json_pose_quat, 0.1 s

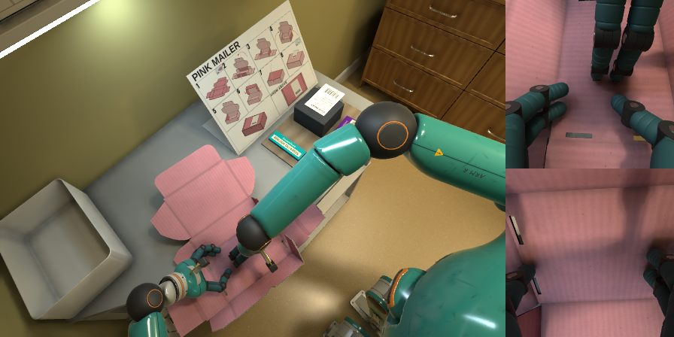R 463 150 19, 13 -1 -99, 12 99 1, 118, tips 0 -68 146, 12 67 147, -12 67 147. L 494 251 22, 0 -63 -77, -99 12 -11, 46, tips 0 31 145, 12 -30 146, -12 -33 147. Base. Camera 291 210 792, 40 -25 -88, -68 -73 -10
{"right": {"position": [0.463, 0.150, 0.019], "rotation": [0.067, 0.059, 0.996, 0.000], "gripper": 0.118, "thumb": [0.000, -0.068, 0.146], "index": [0.012, 0.067, 0.147], "middle": [-0.012, 0.067, 0.147]}, "left": {"position": [0.494, 0.251, 0.022], "rotation": [0.217, 0.610, -0.717, 0.258], "gripper": 0.046, "thumb": [0.000, 0.031, 0.145], "index": [0.012, -0.030, 0.146], "middle": [-0.012, -0.033, 0.147]}, "base": [0.000, 0.000, 0.000]}

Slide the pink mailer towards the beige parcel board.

{"right": {"position": [0.462, 0.149, 0.009], "rotation": [0.066, 0.060, 0.996, 0.001], "gripper": 0.119, "thumb": [0.000, -0.068, 0.145]}, "left": {"position": [0.494, 0.253, 0.017], "rotation": [0.220, 0.613, -0.716, 0.251], "gripper": 0.042, "thumb": [0.000, 0.032, 0.146], "index": [0.012, -0.030, 0.147], "middle": [-0.012, -0.025, 0.146]}}
